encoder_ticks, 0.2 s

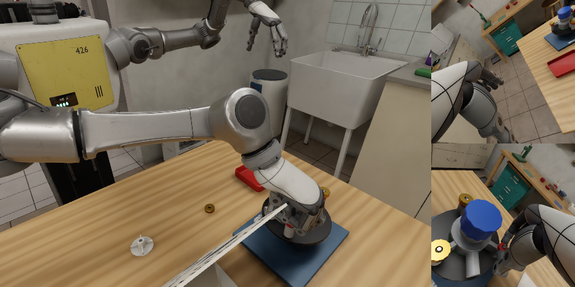R joints 87 24 -80 73 59 -63 63, 800 53 102, 0 0 -100, 98 20 0, 3, tips 17 37 122, 18 65 123, 7 47 74, -11 44 66. L joints -7 86 45 128 89 -92 34, 443 507 292, 0 0 -100, -100 0 0, 104, tips 9 10 133, 25 -112 135, 6 -113 135, -11 -113 131. Torso joints 631. Base. Camera 899 -278 477, -55 65 -53, 76 65 0
3041,2325,1141,2878,2714,1332,2770,3,17,37,122,18,65,123,7,47,74,-11,44,66,1969,3026,2559,3506,3066,1002,2432,104,9,10,133,25,-112,135,6,-113,135,-11,-113,131,631,0,0,2048

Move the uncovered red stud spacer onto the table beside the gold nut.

3041,2326,1141,2879,2714,1332,2771,0,17,43,119,19,57,120,7,47,71,-11,45,63,1969,3026,2559,3506,3066,1002,2432,104,9,10,133,25,-112,135,6,-113,135,-11,-113,131,631,0,0,2048
